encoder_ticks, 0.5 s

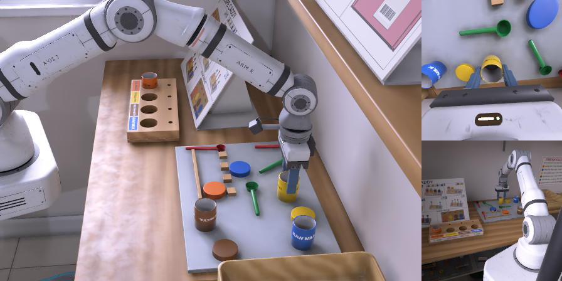R joints 31 53 68 0 59 -10, 642 -344 877, -1 0 -100, 35 94 0, 46. Torso joints 480. Camera 65 -1147 1626, 35 76 -55, 91 -42 1
2396,2651,2826,2045,2720,1937,46,480

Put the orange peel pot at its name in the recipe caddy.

2370,2585,2901,2045,2712,1963,36,480
